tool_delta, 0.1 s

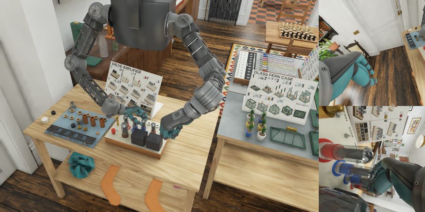R -71 971 1032, 70 58 -42, 51 0 86, 22, tips 14 29 124, 25 65 125, 5 66 125, -10 44 56. L 55 647 611, -5 100 0, 98 5 18, 4, tips 15 -33 124, 16 -61 125, 7 -43 74, -10 -40 66. Base. Camera 1936, 2 63 77, 100 -3 0

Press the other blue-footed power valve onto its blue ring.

R501501501500500500485t506539482i497481493m500479490r500500500 L500500500500500500501t500500500i499501500m500500500r500500500 B500500500
